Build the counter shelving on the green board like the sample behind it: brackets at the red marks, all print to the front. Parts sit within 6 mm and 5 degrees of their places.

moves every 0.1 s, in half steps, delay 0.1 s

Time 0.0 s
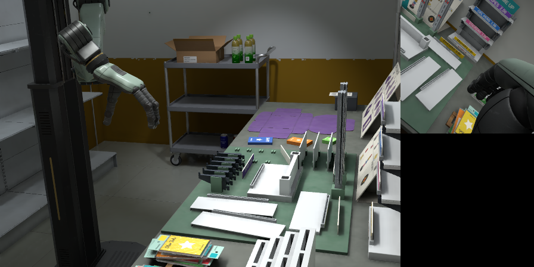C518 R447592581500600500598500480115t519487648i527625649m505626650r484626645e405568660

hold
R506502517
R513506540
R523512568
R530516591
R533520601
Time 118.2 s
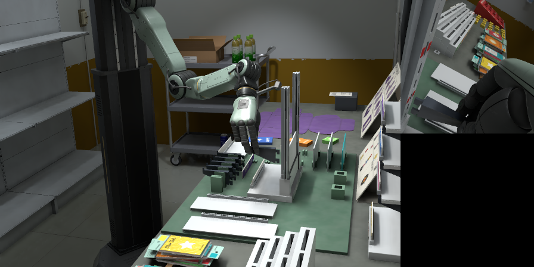C518 R534631625512599491465496407000t517547648i531563650m508564650r486551568e478598721

R502502499503500501500
R500500500
hold
hold
hold
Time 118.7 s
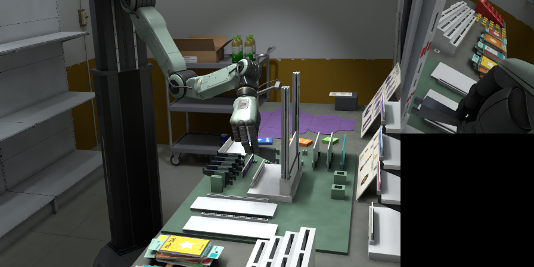C518 R534631625511599492465497406000t517546648i531563650m508564650r486551568e478597720

R504500499499500496500
R509502497497500492500
R511502496
R513500496500500500500t508515495
R513498496
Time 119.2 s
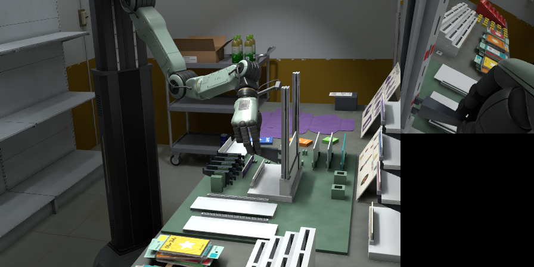C518 R537631624514599492465497407000t518546648i531563650m508564650r486551568e478597720

R511500496501500502500
R506500500
hold
hold
hold
R499502498501498502500t507519494i497490496m499491496
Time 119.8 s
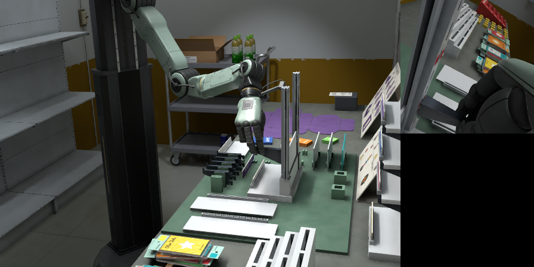C518 R538631624513599492465497407000t519546648i531563650m508564650r486551568e480596719

R499502498499496504500t507524490i497487494m499489494
R501502497499498504500t507525490m498488494
R502502499502500506500t507525490i497486494m498487493
R502502499503500508500
R500504500503500508500
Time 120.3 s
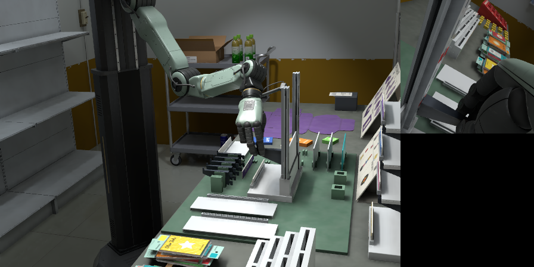C518 R538632623509599493466496406000t519547648i531563650m508564650r486551568e481594718

R500506500502500506500
R500506500502500506500
R502504499503500508500
R502504499
R500502500501500504500
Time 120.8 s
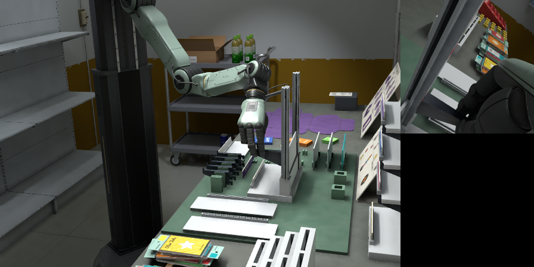C518 R539633623503600495466496406000t519547648i531562650m508564650r486551568e484592717

hold
hold
hold
Rt505519493i497490496m499490495
Rt502507498i499497499m500497499
Rt500499500i500501500m500501500
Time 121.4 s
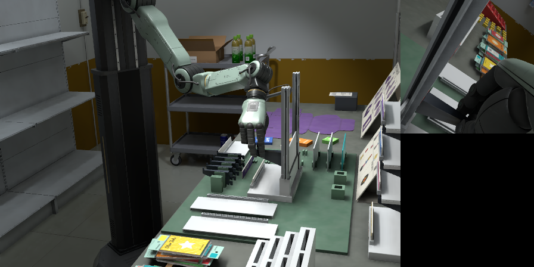C518 R538633623502600495466496406000t519547648i531563650m508564650r486551568e484592717

R500502500
hold
Rt500500499i500501500m500501500
Rt500498500i500503500m500503500
Rt500493500i501509500m500508500r500499503
Ri500508499m500506499r500497507
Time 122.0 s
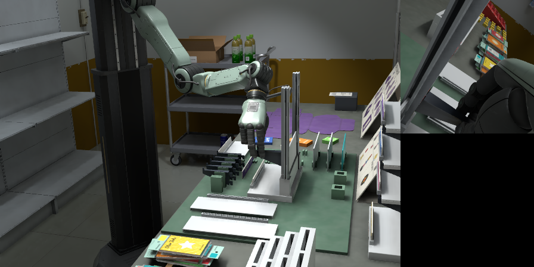C518 R538634623502600495466496406004t519544648i531566650m508568650r486551568e484592717

Rt500497500i499505500m500504500r500497508
R500496500m500501500r500499507
R496478501r500500505
R492454503
R489436504r500500502
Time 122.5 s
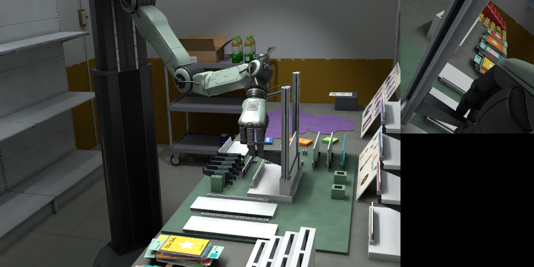C518 R538630623502600495466496406015t519539648i531573650m508573650r487549578e484591717

R484430508
R472450516
R458478526
R445514537500500500500
R439542544499500498500
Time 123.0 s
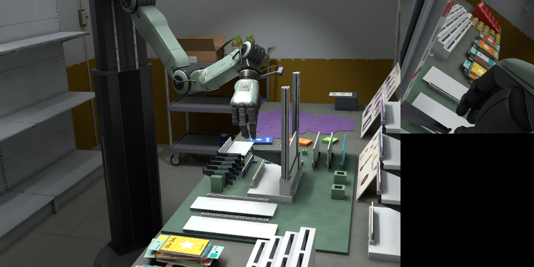C518 R530618628503600495467496406015t519539648i531573650m508573650r487549579e479597720

R433554545500498487500
R433552545499494477500
R434552547497494478500
R434554547498496482500
R437552546501500489500
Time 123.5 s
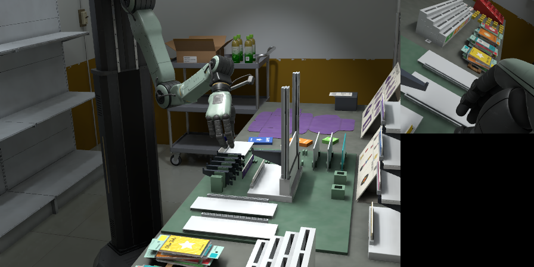C518 R512632641518598493470499405015t519539648i531573650m508573650r487549579e456613739

R442548542501500496500
R453542535500500500500
R461538528
R473534520
R483534512
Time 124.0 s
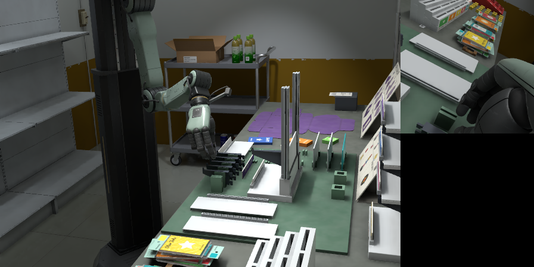C518 R499644651521597493470500405015t519539648i531573650m508573650r487549579e445618753

R493528504
R498520501
R500510500
hold
hold
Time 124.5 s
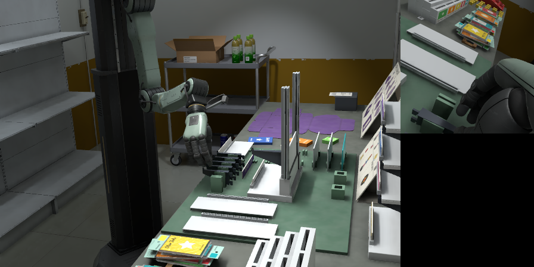C518 R498650652521597493470500405015t519539648i531573650m508573650r487549579e443619755

R500518500
R500536500
R500540500
R500534500
R500524500
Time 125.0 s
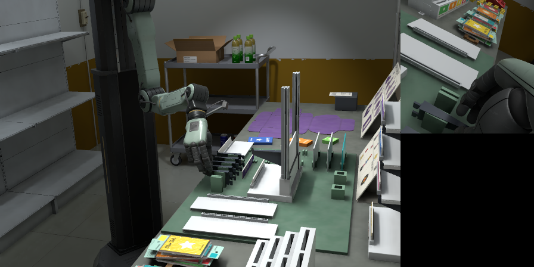C518 R498657652521598493470500405015t519539648i531573650m508573650r487549579e442619756

R500516500t500501500i500498500m500498500
R500508500t500505500i500495500m500495500
R500504500i500494500m500495500
Rt500504500i500494500m500495500
Rt500504500i500494500m500495500
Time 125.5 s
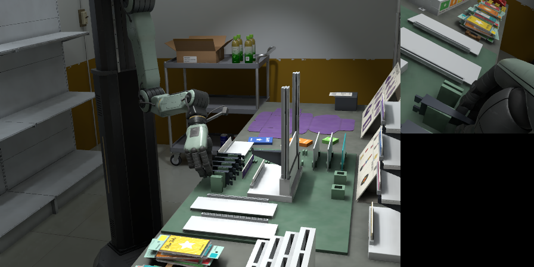C518 R498660652521598493470500405005t519543649i531568650m508568650r487549579e442619756

Rt500504500i500495500m500495500
Rt500504500i500498499m500496500
Rt501505498i499496498m500498498
Rt501510496i498493497m500496497r500500497
R500496500t502515494i498491497m499494496r500500496
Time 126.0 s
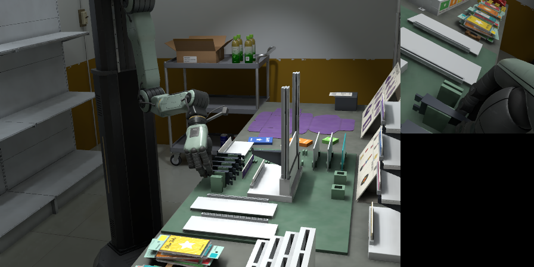C518 R498660652521598493470500405000t519546649i531565650m508564650r487549579e442619756

R500476500
R500450500r500500497
R501430502r500500497
R503420503r500500497
R513422515r500501497
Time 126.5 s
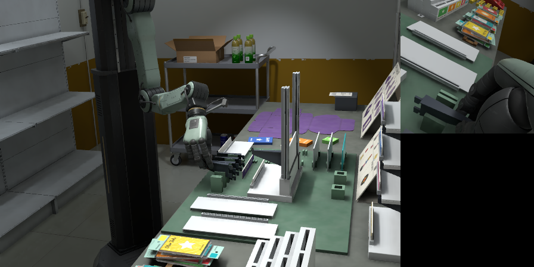C518 R498648653521597493470500405000t519547648i531564650m507564649r487549574e444619754

R528432527i498492497r500501497
R551454540
R574476551r500501497
R584488556
R588490557
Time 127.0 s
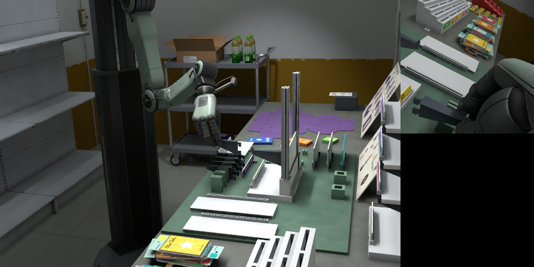C518 R511635663521598493470499405000t519546648i531563650m507564649r486550569e450617752

R588490555502502499500r500501499
R585490554
R581492553
R575492549
R567492537499500498500
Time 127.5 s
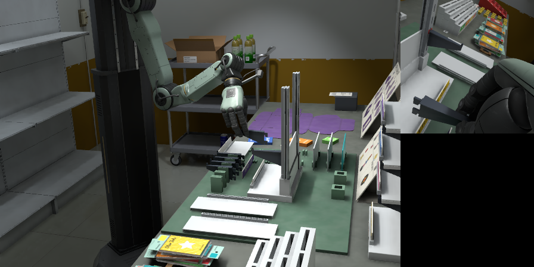C518 R534632678521598493468499405000t519546648i531563650m507564649r486551568e463615751

R559494525
R549496509
R541498497
R529500492
R517500494
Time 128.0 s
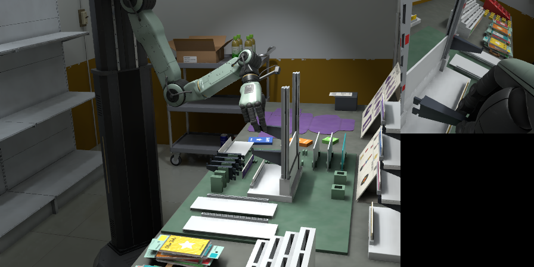C518 R549631681521597492468499405000t519546648i531563650m507564649r486551568e472611750

R508500497
hold
hold
hold
R506500498497502497500
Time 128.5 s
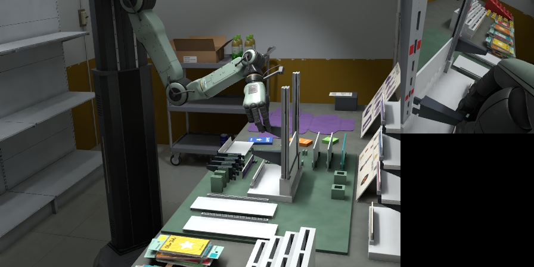C518 R551631681521597492468499405000t519546648i531563650m507564649r486551568e473611749

R511502496496504493500
R515502495497504497500
R515500495
R515500495501500502500
R511500496
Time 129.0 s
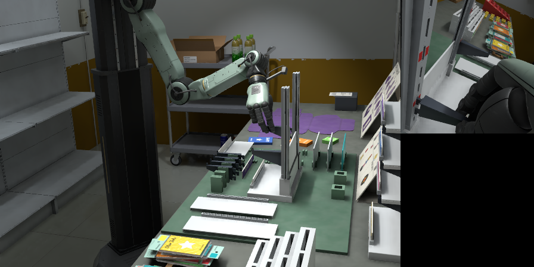C518 R555632679523597490466498406000t519546648i531563650m507564649r486551568e475610749

hold
hold
hold
R501502497501498504500t502520492i497488495m500492496
R503504497502498506500t502523491i497487494m500490495
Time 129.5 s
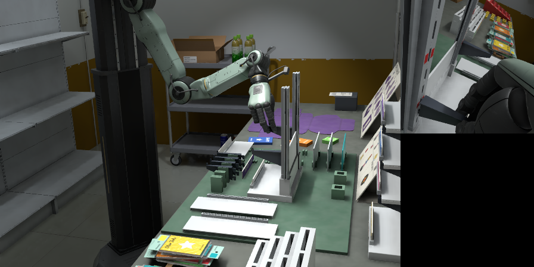C518 R555632679522597491467498406000t519547648i531563650m508564649r486551568e476609748

R501504497503498508500
R500504500503500508500
R502504499503500508500
R503506501503500509500
R501506502503500508500
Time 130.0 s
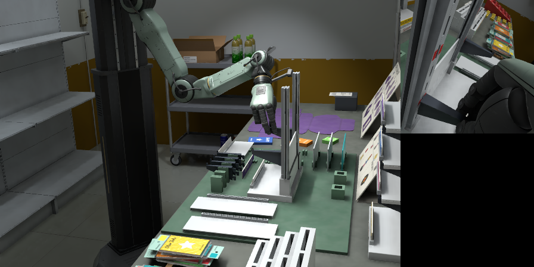C518 R556633679514599493467498406000t519547648i531563650m509564649r486551568e480607747

R500506500503500508500
hold
hold
hold
Rt501512496i498494498m499495498
Rt499500500i500499500m500499500
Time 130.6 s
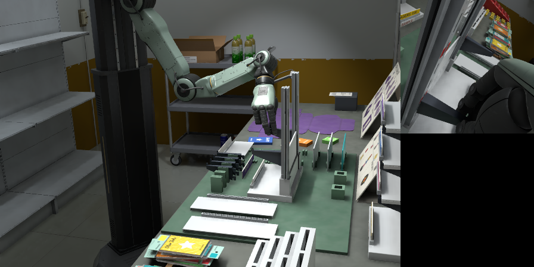C518 R556634679511599494467498406000t519547648i531563650m509564649r486551568e481606746

Rt500499500i500501500m500501500
hold
Rt500500499i500501499m500501499
Ri500501500m500501500
Rt500496500i500505500m500505500r500500501
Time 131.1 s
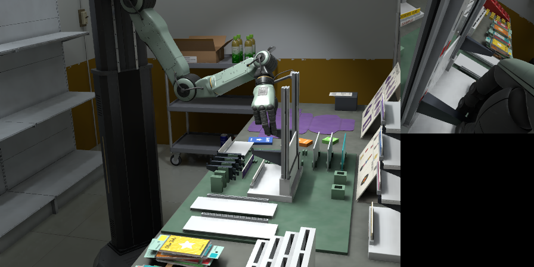C518 R556634679511599494467498406002t519544648i531565650m509566649r486551568e481606746

Rt500493500i500508500m500507500r500498505
Rt500494501r500499506
Rt500498500m499503500r500499507
R498488501i499501500r500499506
R494464502t500501500r500499505
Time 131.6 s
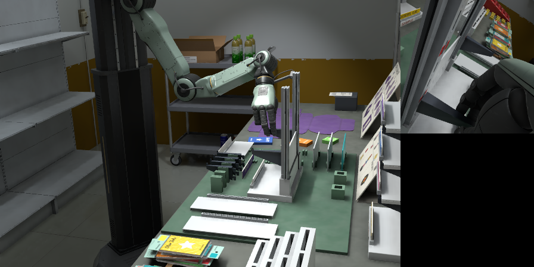C518 R555633679511599494467498406015t519539648i531573650m508573650r487549576e481606746

R492446503r500499503
R491438503
R503454508500502500500r500500501
R523482513502506499500
R545508521504516499500
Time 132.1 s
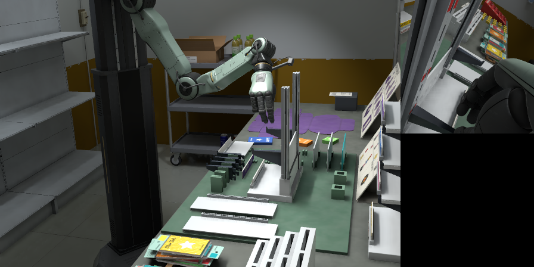C518 R555621680512599494466498406015t519539648i530573650m508573650r487549579e486603745

R561522526506530498500
R566526529509538497500
R563526530509538497500
R556526528509538497500
R546530531509540495500
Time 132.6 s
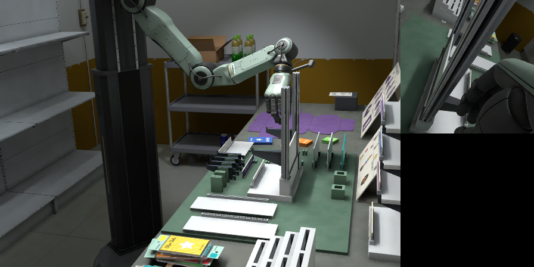C518 R573628689513599497436506423015t519539648i530573650m508573650r487549580e503590744

R537538536511544494500
R523548543511546494500
R506554544511548494500
R490560546511546494500
R478560543511542494500
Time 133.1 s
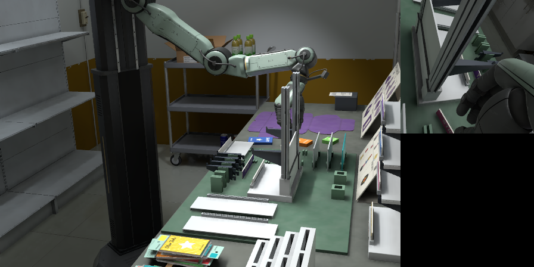C518 R579640699516599500412515455015t519539648i530573650m508573650r487549580e512579743

R475556540511538496500
R478548535509534497500
R482542527508528497500
R484534522506522498500
R489524516504516499500
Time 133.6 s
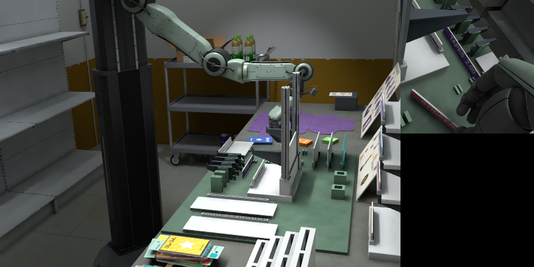C518 R573654709520598501403520488015t519539648i530573650m508573650r487549580e510582743

R494518508
R498512501502502499500
hold
hold
R500500500
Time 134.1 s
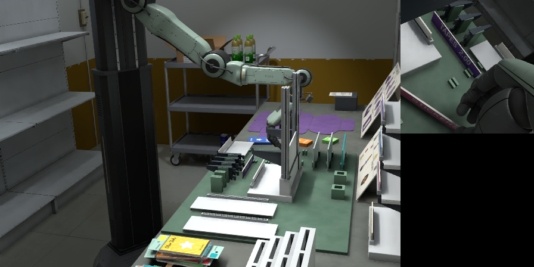C518 R572658711521598502402521493015t519539648i530573650m508573650r487549580e509583743

hold
R500508500
R501522502
R501528502
R500528500
R500522500
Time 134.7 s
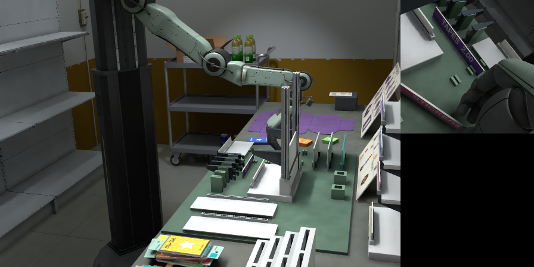C518 R572663711521598502402521493015t519539648i530573650m508573650r487549580e511581743

R500516500
R500510500t500503500i500498500m500497500
R500504500t500504500i500496500m500496500
R500502500t500504500m500496500
Rt500504500i500496500m500495500
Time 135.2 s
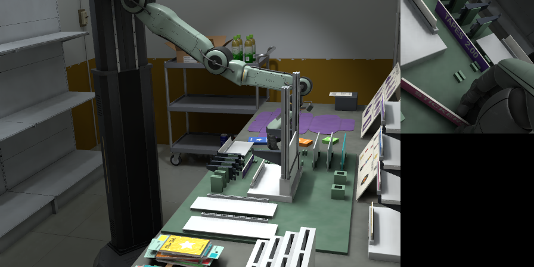C518 R572666711521598502402521493009t519542648i530570650m508570650r487549580e512579742

Rt500504500i500496500m500496500
Rt500504500i500496500m500495500
Rt500504500i500496500m500496500
Rt500499500m500499500
Rt501505498i500499499m500498498r500500499
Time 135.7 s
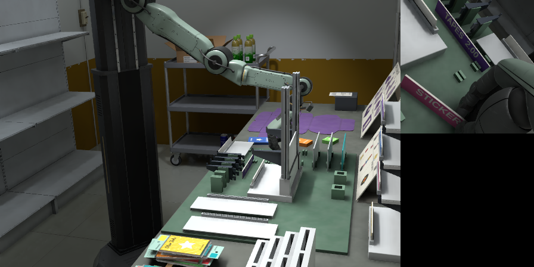C518 R572666711521598502402521493000t519545649i531566650m508564650r487549580e512579742

R497488499500496500500t501511496i499497498m500496497r500500496
R497468499500492500500t502515495i499496498m499494497
R495460497500480500500t501513496i499494498r500500496
R490462495500464500500t501512496r500500497
R485472494500456500500r500500497
